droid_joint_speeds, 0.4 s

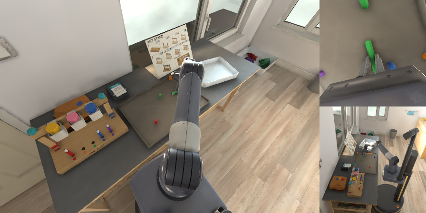R joints 41 83 31 11 77 -135, 550 -375 21, 0 26 -97, 100 0 0, 16. Torso joints 527. Base. Camera 5 114 784, 51 -31 -80, -52 -86 0

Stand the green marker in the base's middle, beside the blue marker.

[-0.03, -0.24, 0.21, -0.02, 0.04, 0.04, 0.93, 0.000, 0.000, 0.000, 0.000]
